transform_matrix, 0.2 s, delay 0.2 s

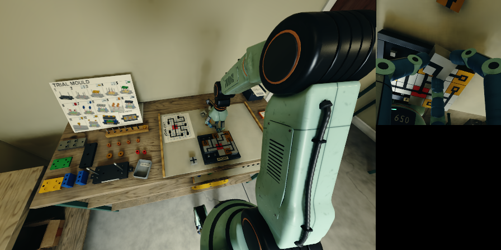R 440 -33 90, -1 -1 -100, -16 -99 1, 32, tips 0 -21 146, 22 12 147, -22 11 147. Base. Camera 44 197 682, 58 -11 -80, -18 -98 0
matrix: 0.988 -0.156 -0.009 0.440 -0.156 -0.988 -0.013 -0.033 -0.006 0.015 -1.000 0.090; gripper: 0.032; thumb: 0.000 -0.021 0.146; index: 0.022 0.012 0.147; middle: -0.022 0.011 0.147
base: 0.000 0.000 0.000

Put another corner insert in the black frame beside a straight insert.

matrix: 1.000 0.015 -0.010 0.403 0.015 -1.000 -0.016 0.006 -0.010 0.016 -1.000 0.082; gripper: 0.017; thumb: 0.000 -0.018 0.145; index: 0.008 0.009 0.141; middle: -0.007 0.008 0.142
